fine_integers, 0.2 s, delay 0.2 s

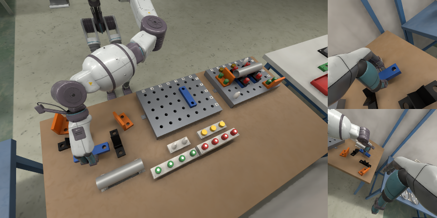R 543 -405 315, 0 0 -100, 100 0 0, 119, tips 21 -14 152, 30 130 154, 6 130 155. L 930 -197 67, 1 0 -100, -100 2 -1, 30, tips 22 -32 153, 33 -82 154, 9 -82 154. Base. Camera 1169 -41 674, -45 27 -85, 38 92 9
54273,-40473,31497,-22210,-22217,-38,11900,2129,-1358,15191,2991,12959,15360,576,13026,15452,92950,-19707,6684,-21972,22337,-72,2987,2174,-3211,15274,3315,-8243,15443,910,-8234,15426,0,0,0

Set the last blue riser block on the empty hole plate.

54250,-40410,31556,-22224,-22223,-16,11900,2124,-1353,15192,2996,12954,15362,572,13023,15453,90888,-12325,10774,-18750,25162,-5,1512,2457,-6242,14304,3141,-6785,15025,794,-6886,14884,-1,9,-1
